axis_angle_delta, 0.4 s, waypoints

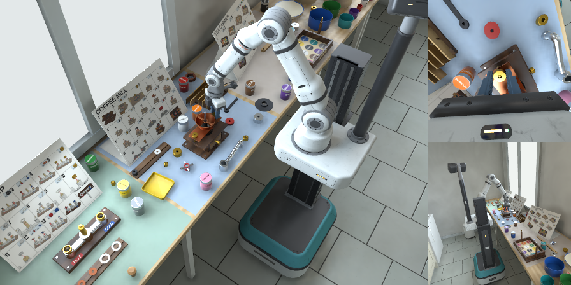R 149 -430 120, 0 0 -100, 45 90 0, 26. Base. Camera 1116 265 1410, -50 -36 -78, -59 81 0

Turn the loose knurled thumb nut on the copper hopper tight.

position: 0.0 -0.1 0.0; rotation: -0.03 -0.01 -1.00 0.9; gripper: 3.6
